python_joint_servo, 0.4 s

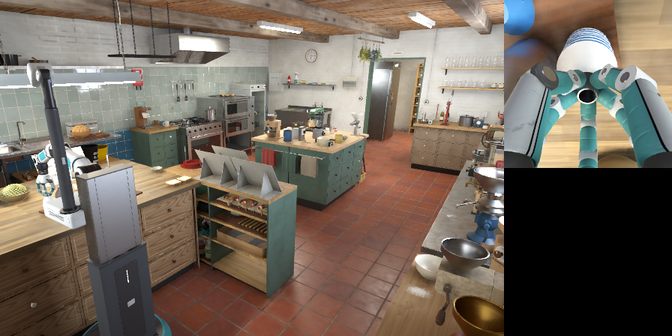R joints 6 71 40 0 68 -36, 797 -70 133, 0 0 -100, 86 50 0, 18, tips 0 -17 146, 16 -4 146, 9 13 146, -10 14 146, -17 -6 146. Torso joints 860. Base. Camera -1592 877 975, 54 -79 -30, -83 -56 0
arm.servo_j([0.096, 1.248, 0.707, 0.002, 1.184, -0.623])
arm.gripper.move(0.018)
arm.move_thumb(0.000, -0.017, 0.146)
arm.move_index(0.016, -0.004, 0.146)
arm.move_middle(0.009, 0.013, 0.146)
arm.move_ring(-0.010, 0.014, 0.146)
arm.move_little(-0.017, -0.006, 0.146)
torso.move(0.860)
base.move(0.000, 0.000, 0.000)

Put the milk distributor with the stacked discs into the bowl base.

arm.servo_j([0.095, 1.229, 0.716, -0.001, 1.194, -0.621])
arm.gripper.move(0.003)
arm.move_thumb(0.000, -0.002, 0.138)
arm.move_index(-0.006, 0.002, 0.133)
arm.move_middle(-0.004, -0.005, 0.132)
arm.move_ring(0.002, -0.003, 0.133)
arm.move_little(0.003, 0.002, 0.133)
